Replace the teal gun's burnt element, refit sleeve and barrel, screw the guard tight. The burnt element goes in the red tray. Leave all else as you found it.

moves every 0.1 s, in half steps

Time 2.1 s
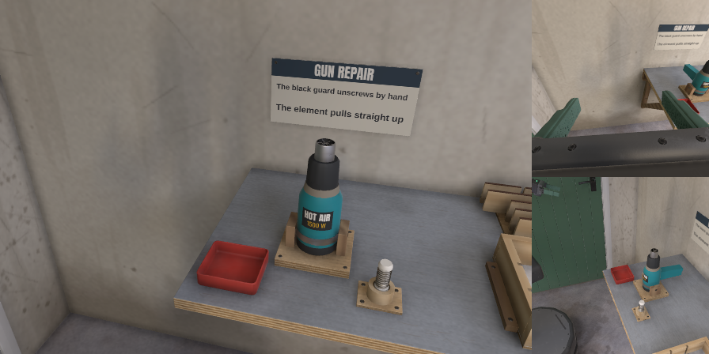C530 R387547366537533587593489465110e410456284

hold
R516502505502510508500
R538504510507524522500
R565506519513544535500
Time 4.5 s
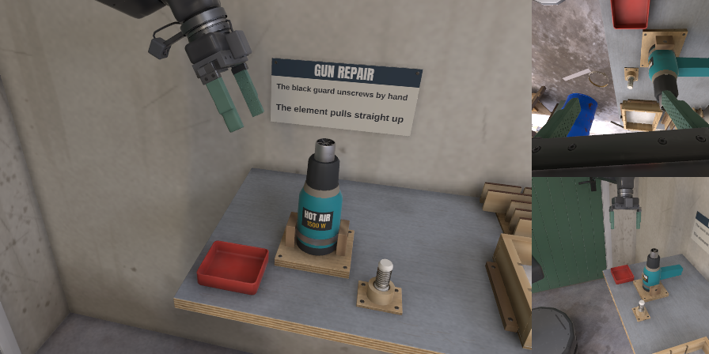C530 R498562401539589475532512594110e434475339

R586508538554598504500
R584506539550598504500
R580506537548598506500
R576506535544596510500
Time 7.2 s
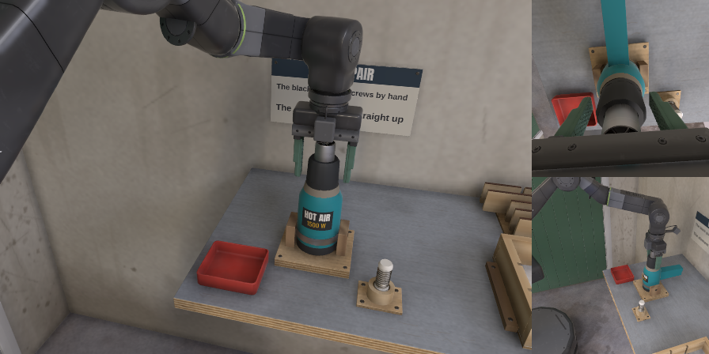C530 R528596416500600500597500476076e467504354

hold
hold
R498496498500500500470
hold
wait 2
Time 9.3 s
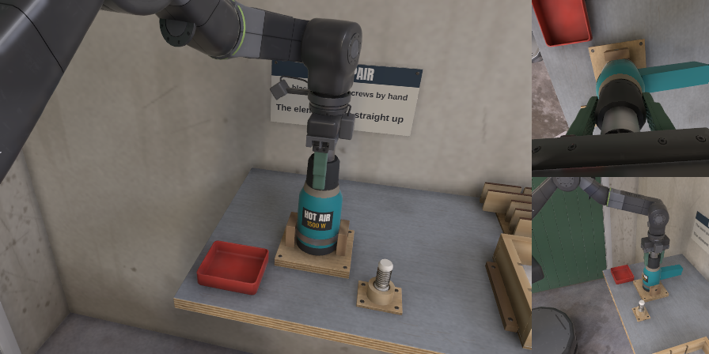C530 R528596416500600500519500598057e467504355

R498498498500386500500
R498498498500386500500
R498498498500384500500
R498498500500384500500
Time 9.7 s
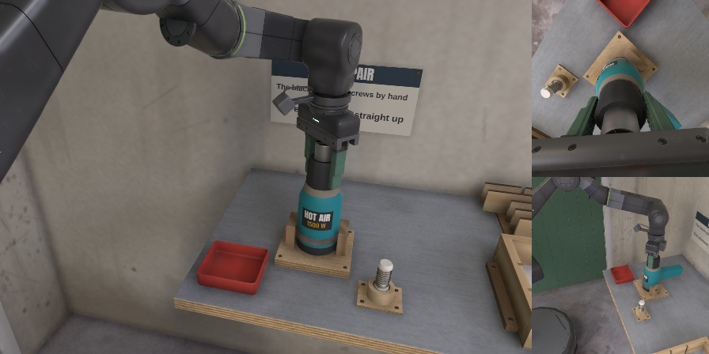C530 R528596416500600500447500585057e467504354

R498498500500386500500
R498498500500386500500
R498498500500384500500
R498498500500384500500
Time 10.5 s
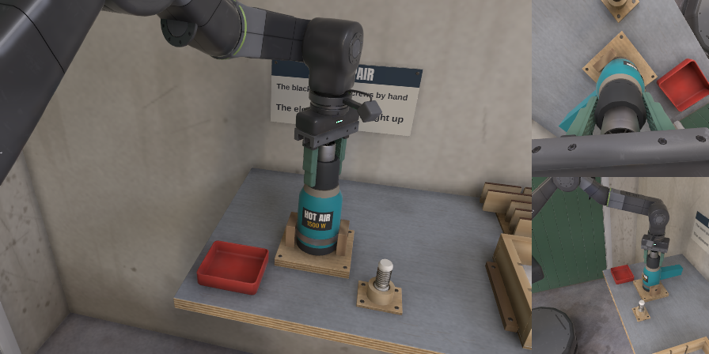C530 R528595416500600500431500428057e467504355

R496498500500392500511
R496498500500432500500
hold
hold
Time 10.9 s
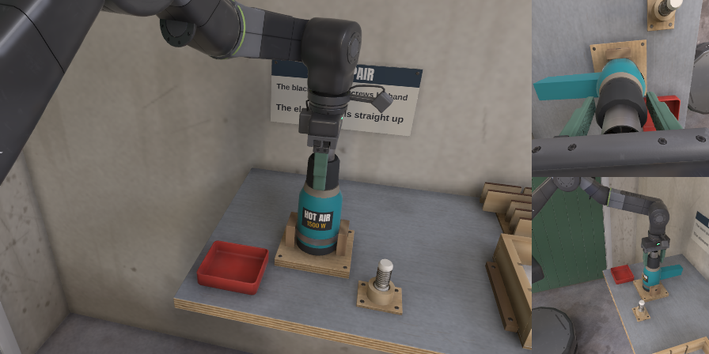C530 R528595417500600500476500403068e467504355

hold
R500498496502500500500
hold
hold
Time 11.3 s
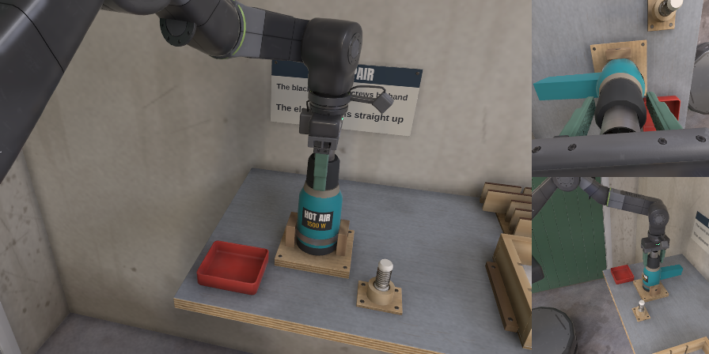C530 R528596416500600500476500403068e467504354

hold
R498498498500548500500
R498498498500596500500
R498498498500614500500
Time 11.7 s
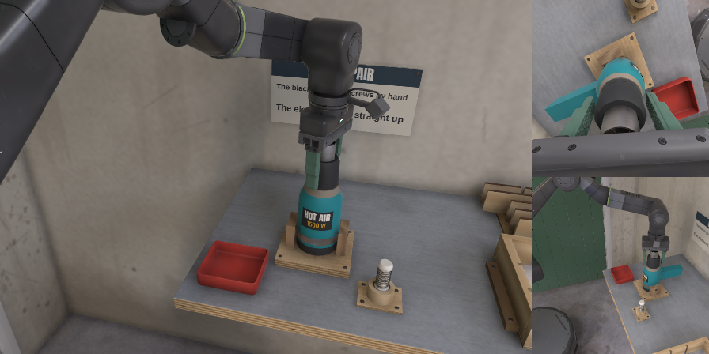C530 R528596416500600500436500423068e467504354

R498496498500614500500
R498496498500614500500
R498498498500614500500
R498498496500614500500
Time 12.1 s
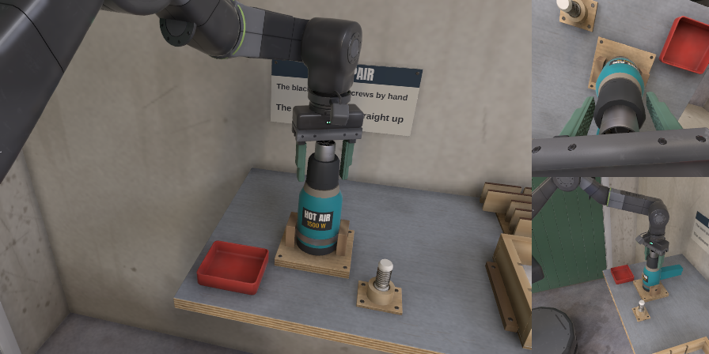C530 R528595416500600500400500498068e467504355

R500498496500616500500
R500498498500616500500
R498498498500614500500
R498498498500614500500
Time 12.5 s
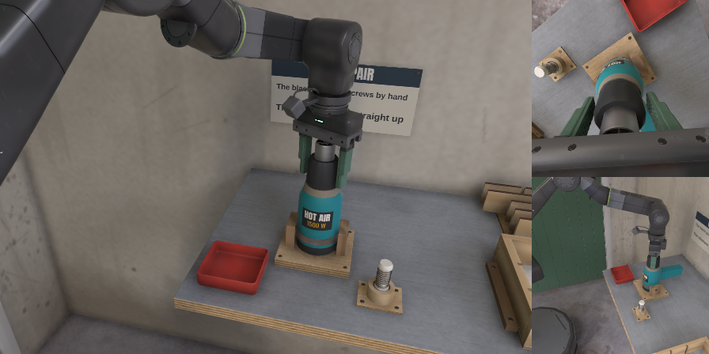C530 R528595416500600500433500574068e467504355

R498498498502614500500
R498498498502616500500
R498496496500616500500
R500498498500614500500
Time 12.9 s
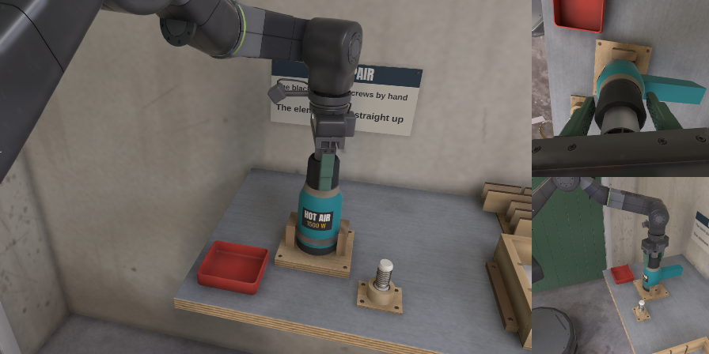C530 R528595416500600500512500599068e467504354

R500498498500614500500
R498498498500616500500
R498498498500616500500
R498498498500614500500
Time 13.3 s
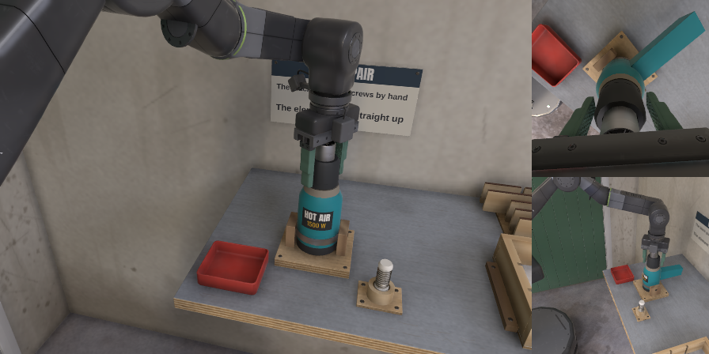C530 R528596416500600500577500564068e467504355

R498498498500614500500
R498496498500614500500
R498498498500606500478
R500498498500568498500
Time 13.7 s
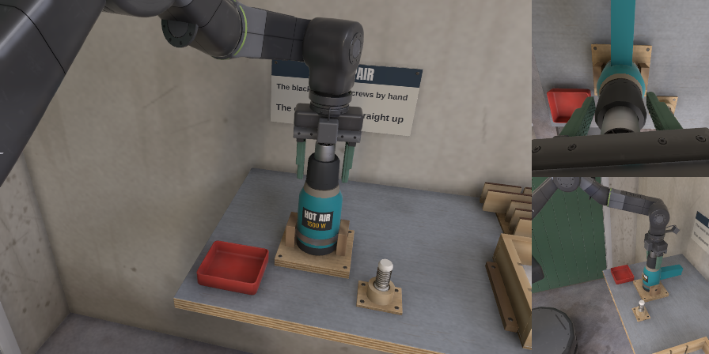C530 R528596416499600500598501480068e467504355

hold
R498496498502504500500
hold
R498498496500500500500
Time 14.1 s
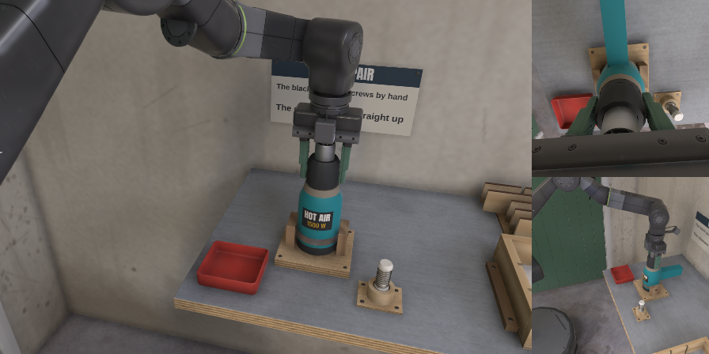C530 R528595417500600500597500475057e467504354

R498498496500492500500
R498498496500452500500
R498498496500410500500
R498498496500388500500
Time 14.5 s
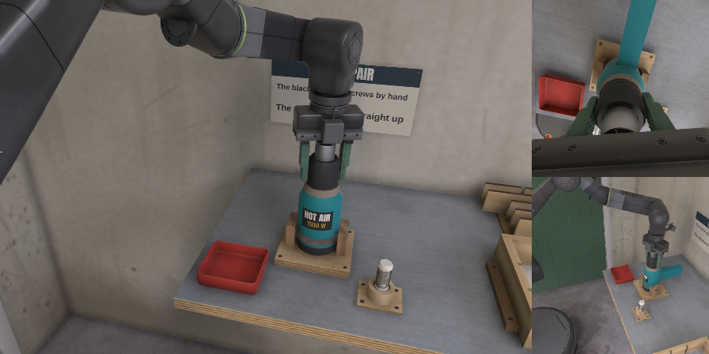C530 R528595417500600500598500520057e467504354

R498498496500384500500
R498498496500384500500
R500498496500386500500
R500498496500386500500
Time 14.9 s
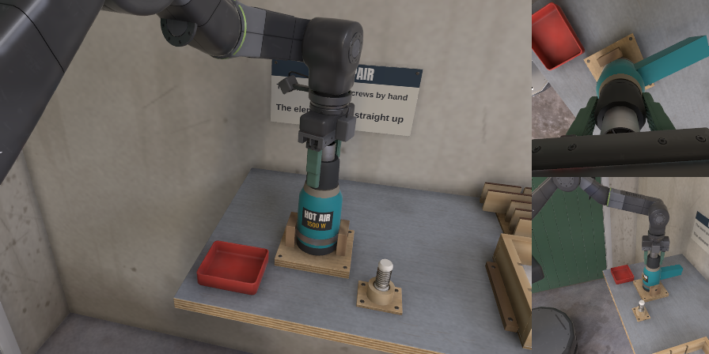C530 R528595416500600500549500587057e467504354

R500498498500384500500
R500498498500384500500
R500498498500386498500
R500498498502386498500
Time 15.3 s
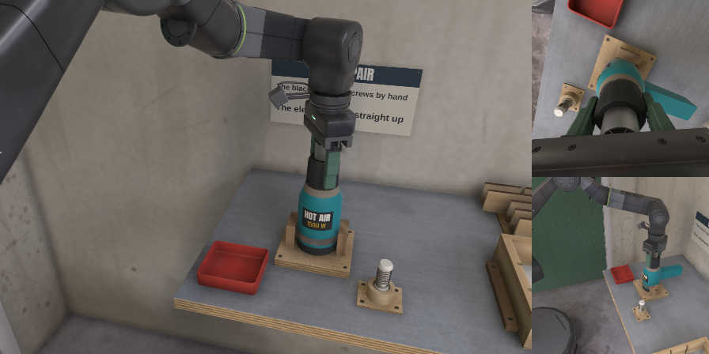C530 R528595416500600500476500597057e467504355

R500498498502384500500
R500498498500384500500
R500498498500386500500
R500498498502386500500
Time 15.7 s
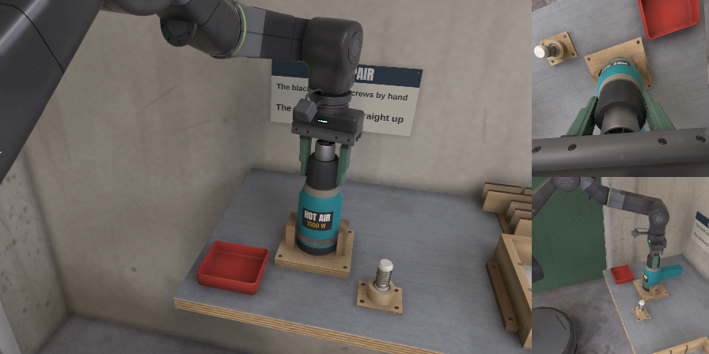C530 R528595416500600500407500536057e467504354

R500498500502384500500
R498498500500384500500
R498498500500386500500
R498498500500386500500
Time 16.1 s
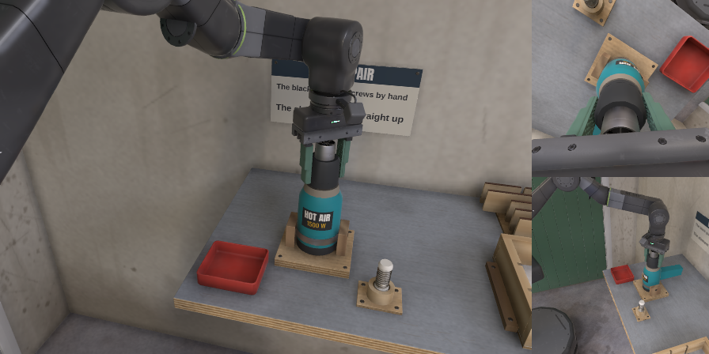C530 R528595416500600500412500453057e467504354

R498498498500384500500
R498498498500384500500
R498498498500394500511
R498498498500432500500
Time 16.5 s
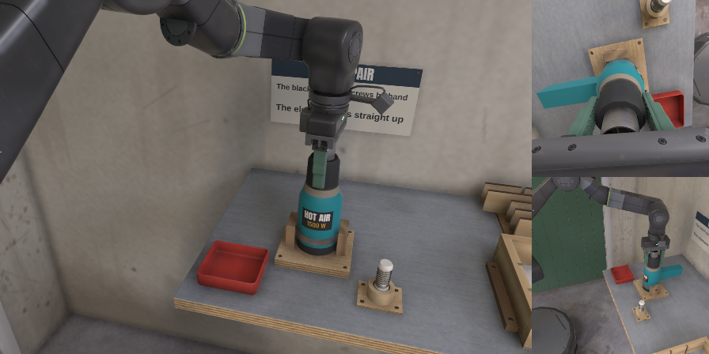C530 R528595416500600500471500404057e467504354

hold
hold
hold
hold
R498498498500548500500
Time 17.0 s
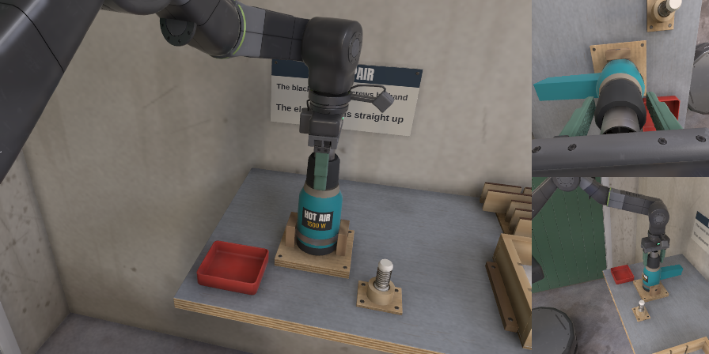C530 R528595416500600500476500403068e467504354

R498498498500594500500
R498498498500612500500
R498496498500614500500
R498496498502616500500
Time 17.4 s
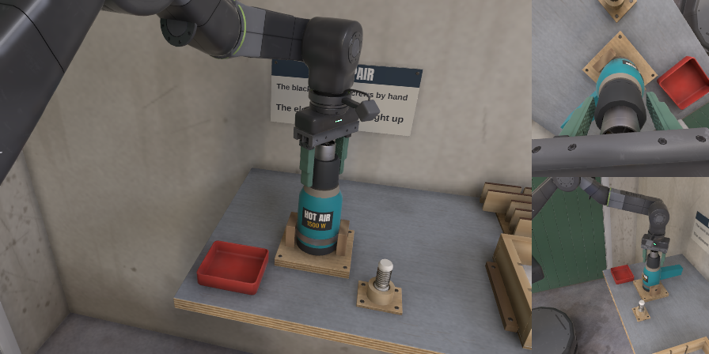C530 R528595416500600500415500447068e467504355

R498498498502616500500
R500498496500616500500
R500498498500614500500
R498498498500614500500
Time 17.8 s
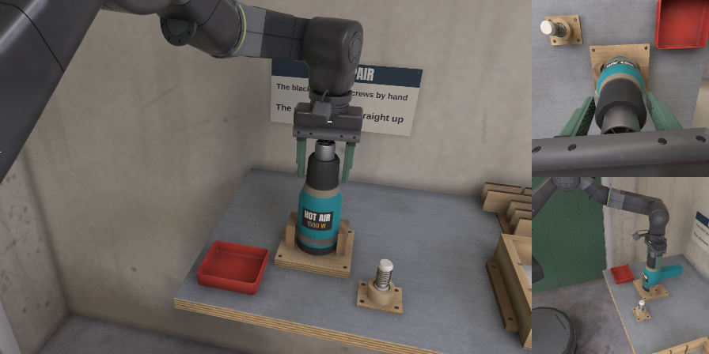C530 R528595416500600500404500530068e467504354

R498498498500614500500
R498496498500616500500
R498498498500616500500
R498498498500614500500
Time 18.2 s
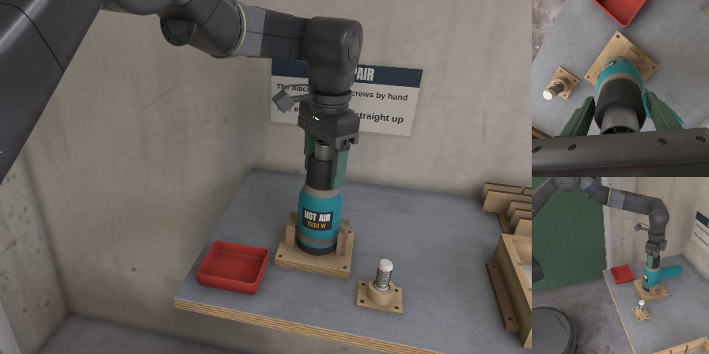C530 R528595416500600500460500592068e467504354

R498498498500614500500
R498496498502614500500
R498496498502616500500
R498498496500616500500
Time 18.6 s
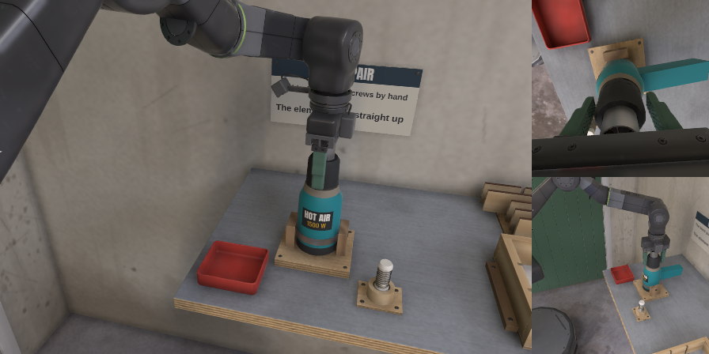C530 R528595416500600500543500590068e467504354

R498498498500614500500
R500498498500614500500
R500496498500614500500
R498498498500616500500
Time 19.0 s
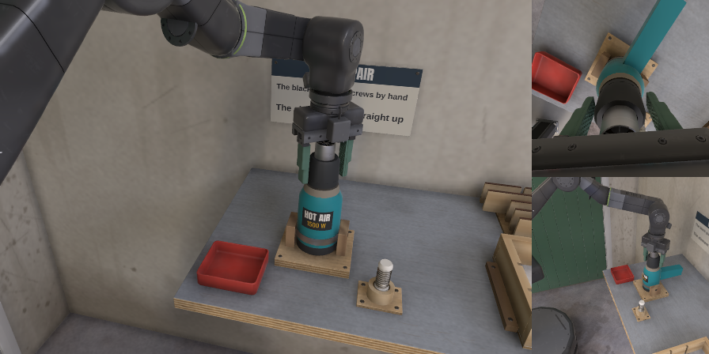C530 R528595416500600500593500537068e467504354

R498498498500608500478
R498498498500566500500
R498498498500524500500
hold
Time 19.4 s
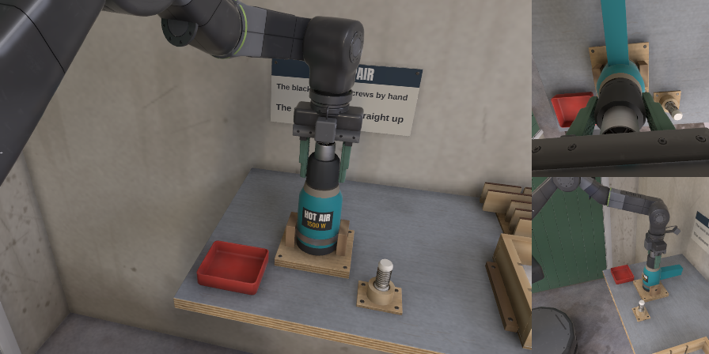C530 R528595416499600500597501476057e467504354

hold
hold
R498498498500492498500
R498496498500452498500
R498496498502410500500
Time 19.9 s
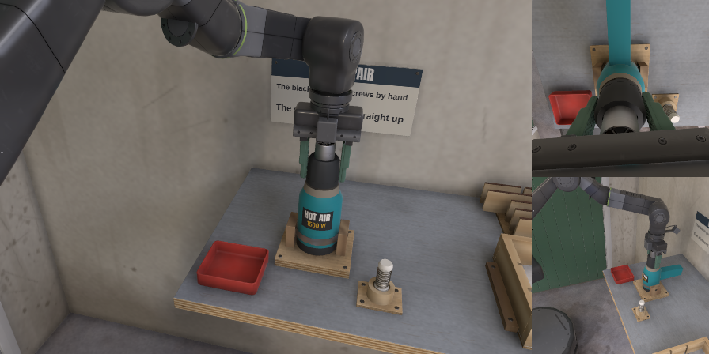C530 R528595416499600500598500482057e467504354

R498496498502390500500
R498496498500386498500
R498496498500384498500
R498496498502384500500
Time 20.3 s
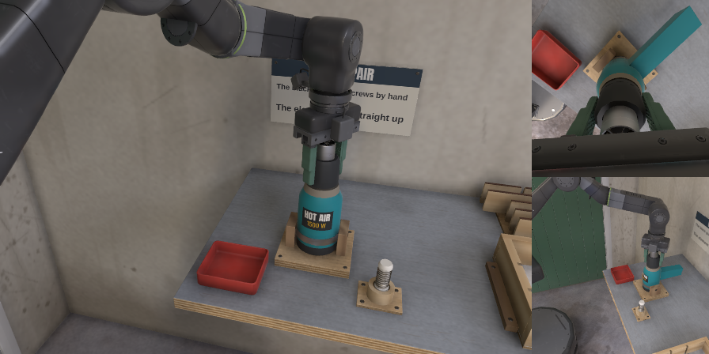C530 R528595416500600500574500567057e467504354

R498496498502384500500
R498498498502386500500
R498498498502386500500
R498498498502386500500
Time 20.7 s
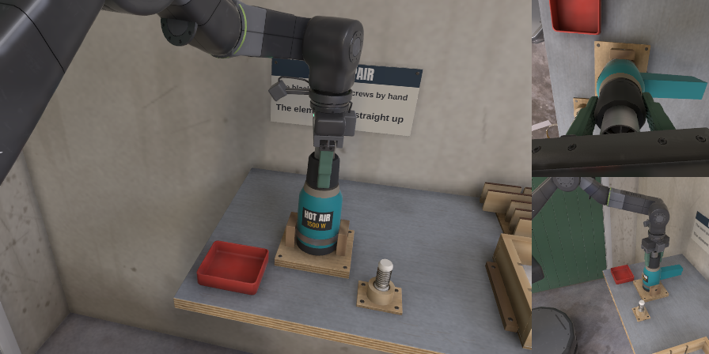C530 R528595416500600500498500600057e467504354

R498498498502384500500
R498498498502384500500
R498498498502386500500
R498498498502386500500
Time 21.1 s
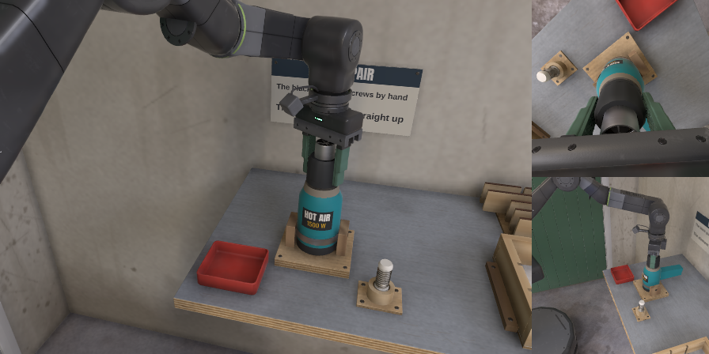C530 R528595416500600500423500564057e467504354

R498498498500384500500
R498498498500384500500
R498498498500386502500
R498498498500386502500
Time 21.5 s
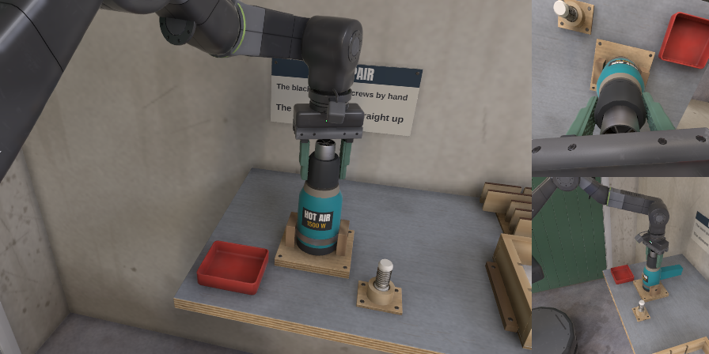C530 R528595416500600500401500483057e467504354

R498498498500384500500
R498498498500384500500
R498498498500386502500
R498498498500394500511
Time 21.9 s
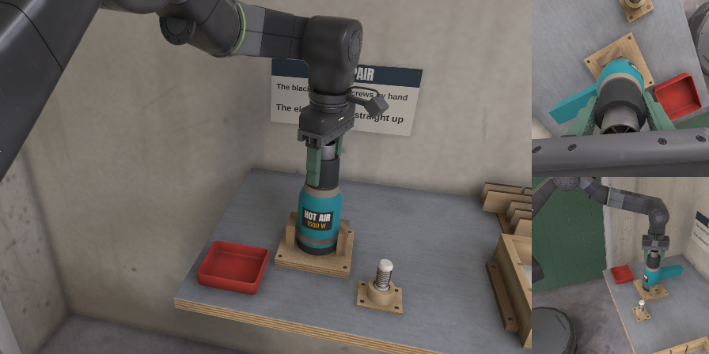C530 R528595416500600500448500415057e467504354

R498498498500432500500
hold
R498498498500496500500
hold
